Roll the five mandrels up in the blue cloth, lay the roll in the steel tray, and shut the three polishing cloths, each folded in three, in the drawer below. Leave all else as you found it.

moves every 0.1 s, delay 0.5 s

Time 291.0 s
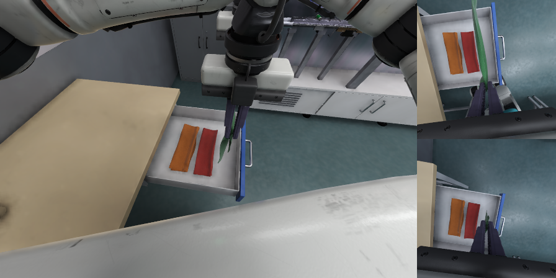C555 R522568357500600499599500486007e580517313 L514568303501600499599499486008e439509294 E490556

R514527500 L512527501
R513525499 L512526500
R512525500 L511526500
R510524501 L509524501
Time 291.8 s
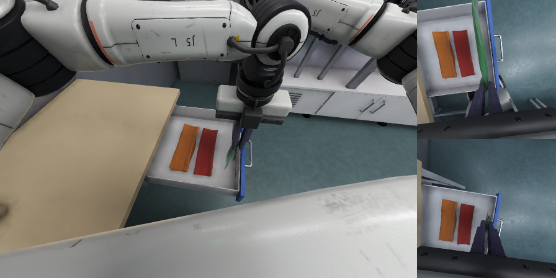C555 R530586356500600500599500485007e589525311 L522586303500600499599500485008e446517295 E490556

R506523500 L506523500
R504520500 L504520499
R501515500 L500515500
R495510500 L495510501
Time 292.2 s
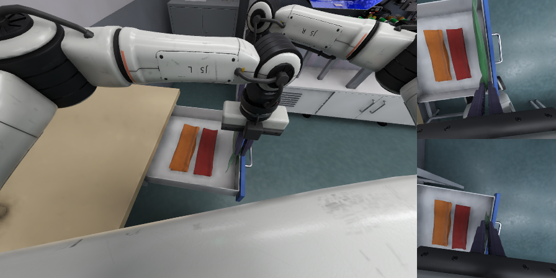C555 R533595357500600500599500485007e591530310 L524595303500600500599500485008e449521296 E490556

R490507502 L490508501
R486508503 L486509502
R484510502 L485510502
R486511502 L486510502500501501500
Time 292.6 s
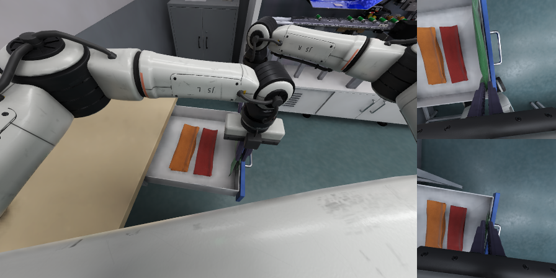C555 R534603356500600500599500485007e593534309 L526603303500600500599500485008e451526296 E490556

R488510502 L488509502
R489509502 L489509502
R489509502 L489510502
R489510501 L489510501
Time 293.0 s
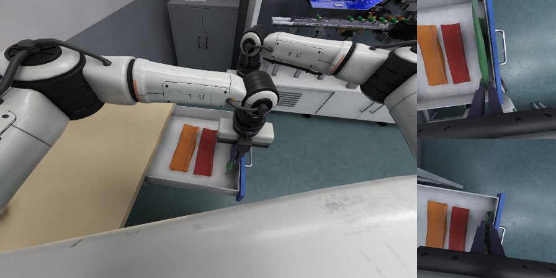C555 R528607357500600500599500485007e588535311 L520607304500600500599499485008e446528297 E490556

R489511501 L489511501
R489511502 L489511502
R489512502 L488511502
R487515502 L486515502
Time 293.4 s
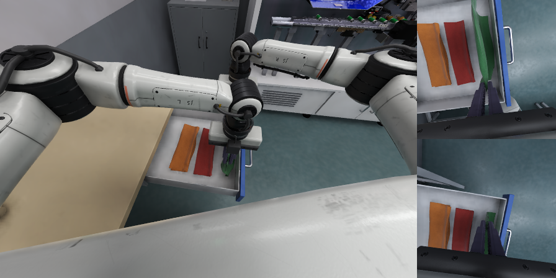C555 R523611358500600500599500485007e583537313 L515612305500600500599500484008e442529297 E490556

R485517502 L485518502
R485517503 L486517502
R488514502 L488514502
R494508501 L494508501
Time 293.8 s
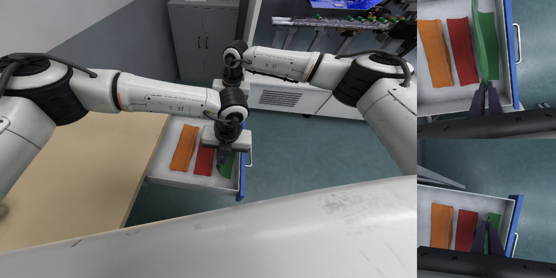C555 R518617359500600500599500485007e578540314 L509617306500600500599500484008e437531297 E490556

hold
hold
R500500500
hold
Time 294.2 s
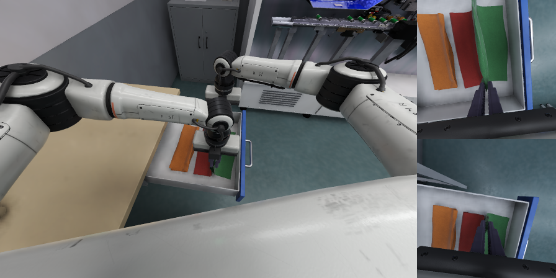C555 R513623360500600499599500485007e571544315 L504623306500600500599500484008e433535296 E490556

hold
R504503499501501500500 L504503499500499500500
R508506499 L508506498
R512507498 L512506498
R514505498 L514505498
R515505498 L515505498
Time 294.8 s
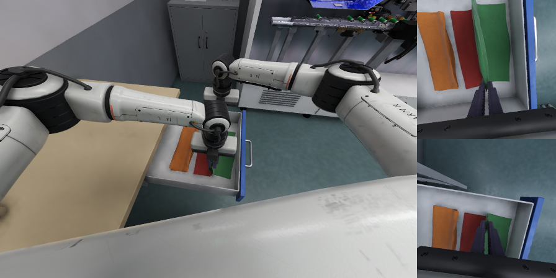C555 R512624360500600500599500485007e571544315 L504624306500600500599500484008e432535296 E490556

R514506498 L514506498
R513508498 L513508498
R512508498 L512509498
R512510499 L511510498
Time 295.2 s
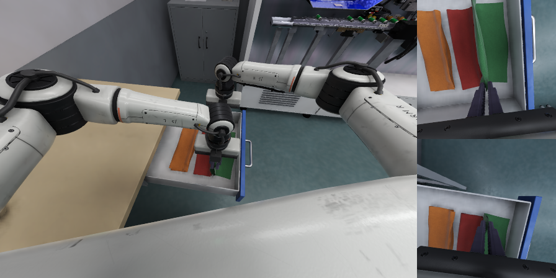C555 R517626359500600501599500484007e576545314 L508626306500600500599500485008e437537297 E490556

R510512499 L510511499
R508512499 L508512499
R506511499 L506512499
R504511499 L504511499501500499500
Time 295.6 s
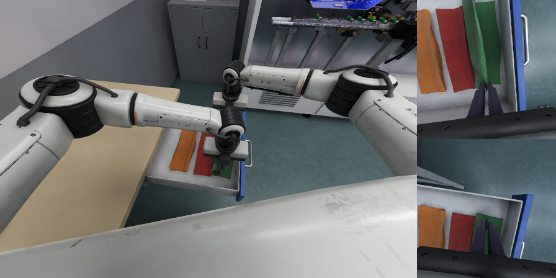C555 R522629358500600501599500484007e581546312 L514629305500600500599500485008e443540296 E490556

R502510499 L503510499
R501506500
hold
hold
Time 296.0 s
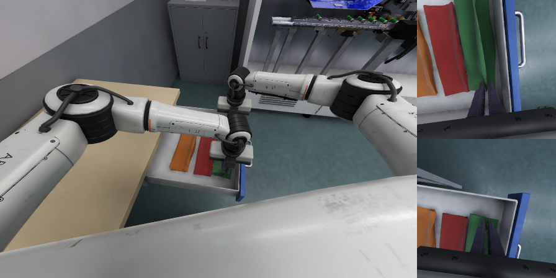C555 R526635358500600501599500484007e583548311 L518635304500600500599500485008e447543296 E490556

hold
R500500500499499500508 L500501501499500501507
hold
R501500500500500499500 L501500500500501499500
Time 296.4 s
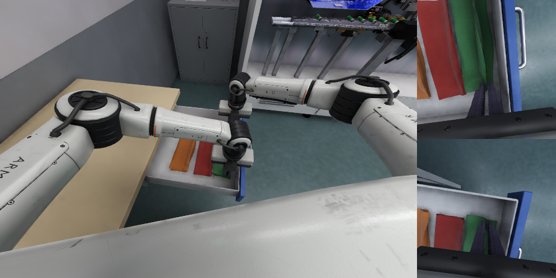C555 R527638358500600501599500484007e583549311 L519637304500600500599500485008e448545295 E490556

R501500500500500498500 L500500499500501498500
L500500500
hold
R500499500500500498500 L501500500500500498500
R501499500499500496500 L501500499499500496500
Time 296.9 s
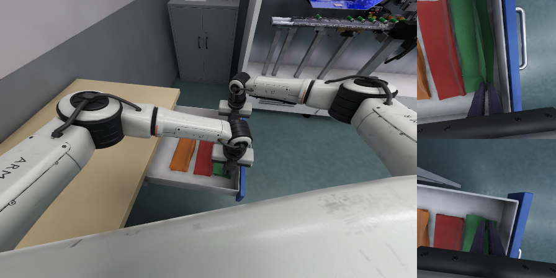C555 R527638358501600500599499485015e582549311 L519638304500600500599500484015e448545295 E490556

R502500500499500494500 L502500500499500494500
R504501499499500492500 L504501500499500492500
R505501499499500491500 L505501499498500491500
R505501499499500491500 L505500499498500491500
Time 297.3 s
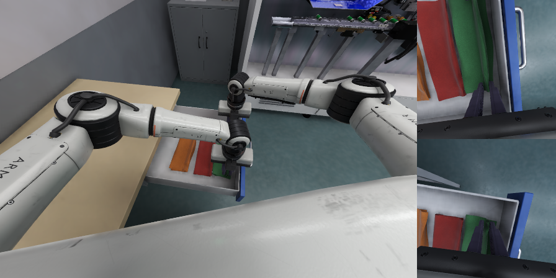C555 R527637358503600500599497485015e581549311 L519638304503600500599497484015e447545295 E490556

R505500499499500492500 L505500499499500492500
R505499499499500493500 L504499499499500493500
R503494500499500496500 L503494500
R500487500 L501488500
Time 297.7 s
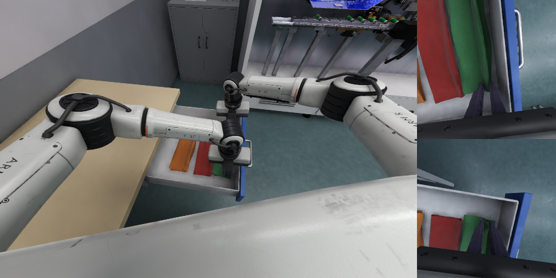C555 R529638357512599498598488485015e575549313 L520638304512599498598488484015e441547295 E490556

R498478501501500504500 L498478500501500503500
R496469501501500508500 L495469500501500507500
R493461501501500510500 L493462501501500510500
R490457501501500510500 L490458502502500512500
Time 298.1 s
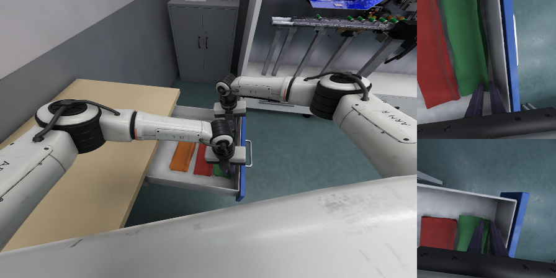C555 R531637357524597496596476486015e570548314 L522637303523597496596476485015e436549295 E490556

R489456501501500511500 L489455502502500512500
R490459501501500511500 L490458501501500511500
R494475501 L494475500
R498492500500500502500 L498492500500500502500
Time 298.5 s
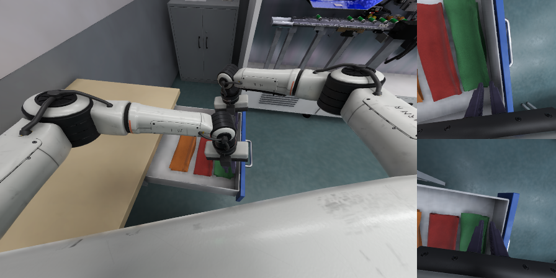C555 R529624358514599498598486485015e578542314 L520624304514599497598485484015e438540296 E490556

hold
hold
R512501493500501503500 L490491496500500500540
R524502487501501506500 L480482493500500500540
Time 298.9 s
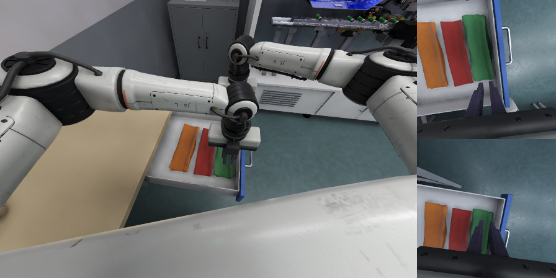C555 R525608358500600500599500485015e584536313 L517608305501600500599499484015e442528297 E490556

R530501485501500507500e544498479 L477478492500500500540
R529501484501500507500e541498477 L477478490500500500540
R528501484501500508500 L477478491500500500540
R528502483500500508500 L476479491500500501540
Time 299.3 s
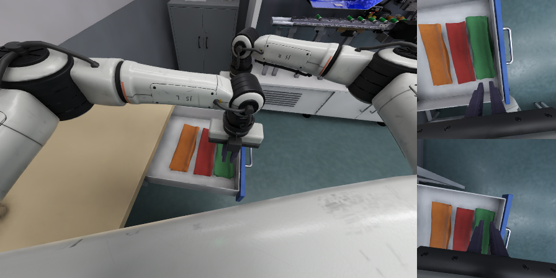C555 R527607357498600500599502485015e588536311 L515606304500600500599500484015e441527297 E490556

R526507481500500507500 L471483488499500501525
R522513478501500507500 L465487486
R521515476501500507500 L462489485
R521515476501500507500 L462489484
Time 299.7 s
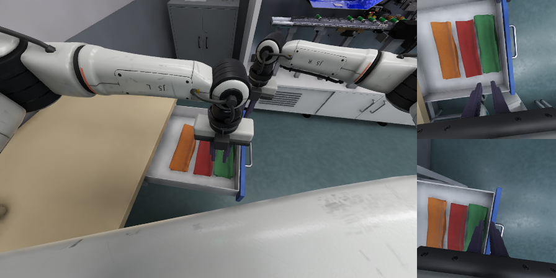C555 R538607351488599502598512484015e607536300 L506597300500600500599500484045e429521295 E490556

R521515476500500507500 L462489484e463492482
R520516477500500507500 L462489485e463491479
R513522480501500507500 L462489485
R507528483501500506500 L462489484
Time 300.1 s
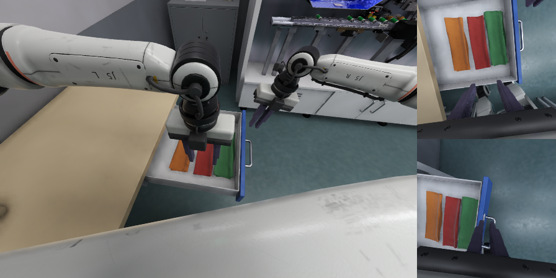C555 R549611342477597504596523485015e621538286 L492590295500600500599500484076e415517291 E490556

R504531484500500506500 L462490484
R502531485500500505500 L462490485
R498533491501500503500 L462489485
R495533498 L462489485
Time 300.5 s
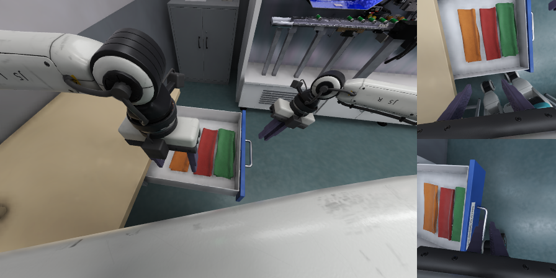C555 R558620330465594506592535485015e629538272 L473584288500600500599500484080e397514282 E490556

R491524502 L462489485
R490513502 L465490485
R494505501 L478493491
L493498497
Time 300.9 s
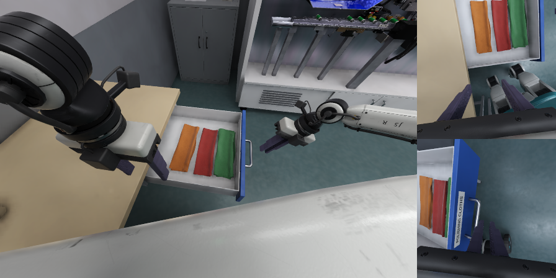C555 R558634325458591507589542486015e630540269 L456579281500600500599500484080e381515267 E490556

hold
hold
R496499501
R492498501
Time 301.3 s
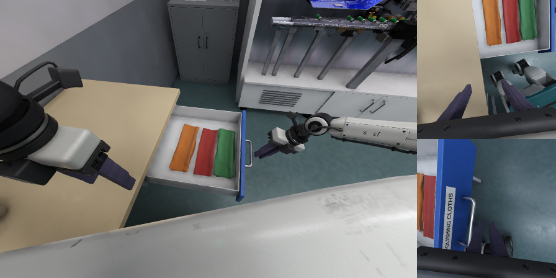C555 R555641325458591507590542486015e628544273 L442575275500600500599500484080e371517251 E490556

R491499501
R492500501
R492500502
R491499502
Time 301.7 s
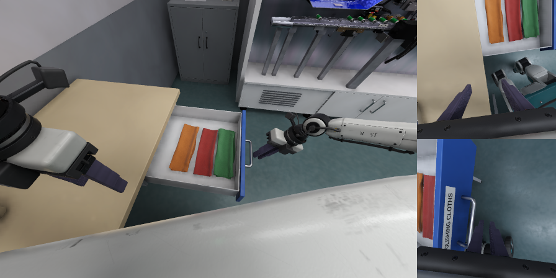C555 R555642325458591507590542486015e628544273 L442575275500600500599500484080e371517252 E490556

R487499502
R484499503
R482499503e491503513
R480499503
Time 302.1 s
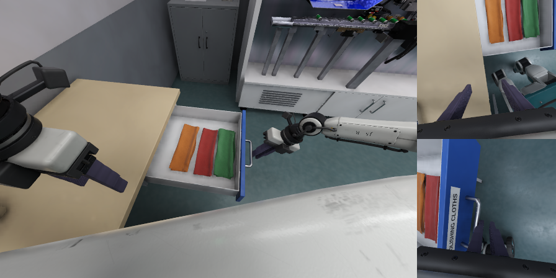C555 R551641326459591506590542486015e627545275 L442575275500600500599500484080e371517252 E490556

R477499504
R474499504
R472499504
R472499504
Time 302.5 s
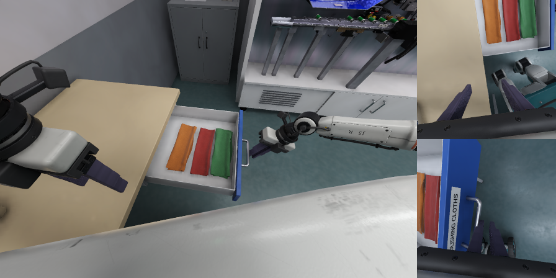C555 R546641327459591506590542486015e624546279 L442575275500600500599500484080e371517252 E490556

R472499504
R472499504
R471499504
R471499504
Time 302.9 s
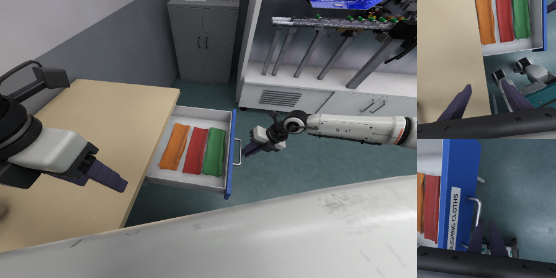C555 R537641328459591507590542486015e619549285 L442575275500600500599500484080e371517252 E490556

R472499504
R472499504
R471499504
R471499504e479503515
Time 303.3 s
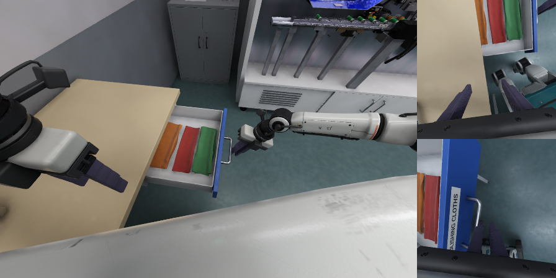C555 R526641330459591507590541486015e613552291 L442575275500600500599500484080e371517252 E490556

R472499504
R472499504
R472498504
R471498504
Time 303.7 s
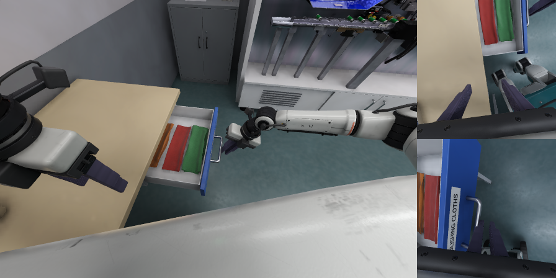C555 R513641332459591507590542486015e605555297 L442575275499600500599500484080e371517252 E490556

R471498504
R471498503
R472498503
R471498503
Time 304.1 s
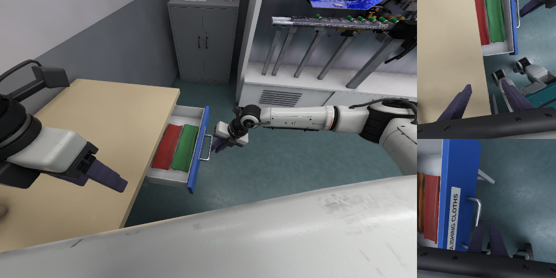C555 R502641334459591506590541486015e596557303 L442575275499600500599500484080e371517252 E490556

R471498503
R472498503
R475498503
R477498502
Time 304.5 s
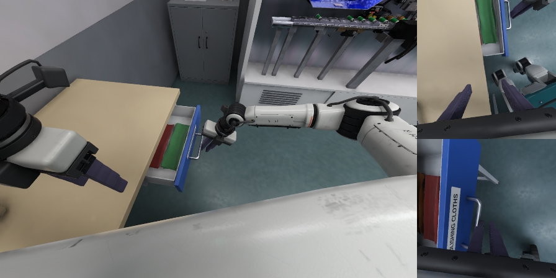C555 R490641336459591507590541485015e586558307 L442575275499600500599500484080e371517252 E490556

R479498502
R481498501
R484498501
R487498500
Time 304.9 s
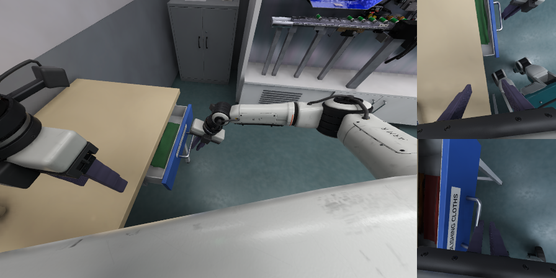C555 R481641337459591507590541486015e576560309 L442575275499600500599500484080e371517252 E490556

R491498500
hold
hold
hold
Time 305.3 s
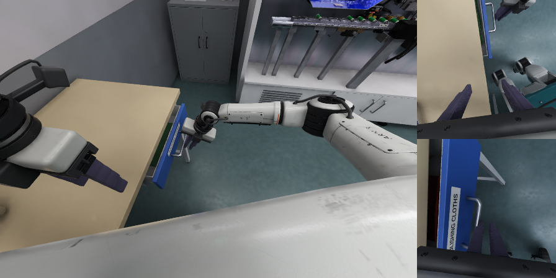C555 R473641338459591507590541485015e569560310 L442575275500600500599500484080e371517252 E490556

R496498499
R494498499
R492498498
R491497498500499501500
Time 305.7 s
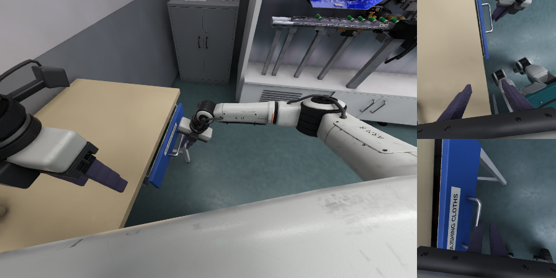C555 R471641339459591507590542486015e567561310 L442575275500600500599500484080e371517252 E490556

R491497497
R491497498499499502500
R491498498
R491498499
R491498499
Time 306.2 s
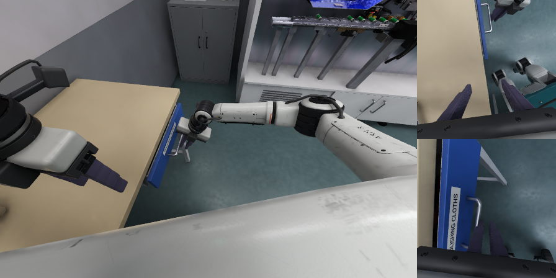C556 R469641339459591507590541486015e565561310 L442575275500600500599500484080e371517251 E490556

R493498500
R495500501
R494500501
R494500500
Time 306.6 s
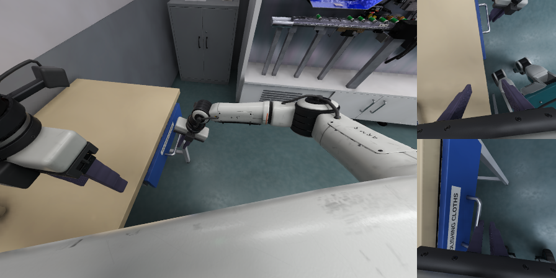C555 R466641339458591506590542486015e563561310 L442575275500600500599500484080e371517252 E490556

R496500501
R496500501
R494500501
R492500501
